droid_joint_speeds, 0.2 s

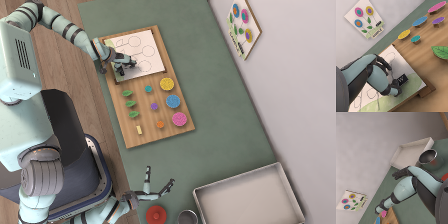R joints -27 25 16 137 56 -33 105, 369 -328 202, 73 68 5, 64 -67 -38, 81, tips 13 -10 103, 18 89 104, 3 90 105. L joints 25 54 -47 119 35 -69 86, 435 188 29, 8 -16 -98, -99 5 -9, 18, tips 13 -18 89, 14 -61 92, 5 -36 62. Torso joints 279. Base. Camera 181 -541 1465, 22 31 -92, 92 -39 9

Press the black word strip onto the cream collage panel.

[0.00, 0.00, 0.00, 0.00, 0.00, 0.00, 0.00, 0.00, 0.000, 0.000, 0.000, 0.000, 0.000, 0.000, 0.000, 0.000, 0.000, 0.00, 0.00, 0.00, 0.00, 0.00, 0.00, 0.00, 0.76, 0.000, 0.000, 0.000, 0.000, 0.000, 0.000, 0.000, 0.000, 0.000, 0.000, 0.000, 0.000, 0.00]
